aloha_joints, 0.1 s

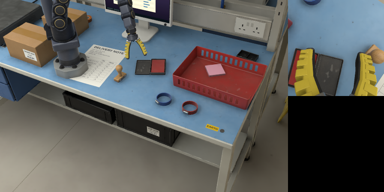R joints 6 13 -19 34 -35 4 -23, 291 -164 121, -1 -62 -79, -97 20 -14, 58. Camera 20 -1390 998, 17 72 -67, 96 -28 -5
[0.108, 0.224, -0.337, 0.601, -0.618, 0.069, -0.404, 0.66]

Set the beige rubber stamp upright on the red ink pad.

[0.003, 0.250, -0.300, 0.607, -0.557, 0.123, -0.345, 0.64]
